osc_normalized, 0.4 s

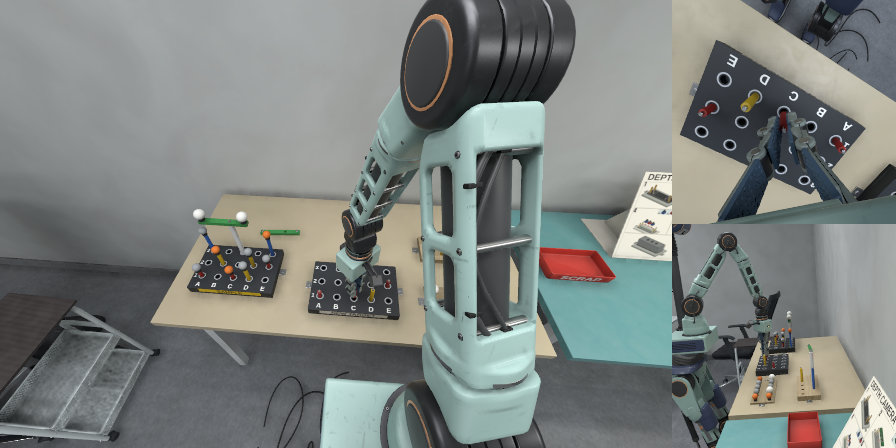R 360 111 91, -1 0 -100, -70 71 0, 10. Base. Camera -1 141 758, 67 5 -74, 7 -100 0

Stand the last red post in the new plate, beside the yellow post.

[-0.001, 0.005, -0.014, 0.000, 0.000, 0.000, 1.00, 0.000, 0.000, 0.000]
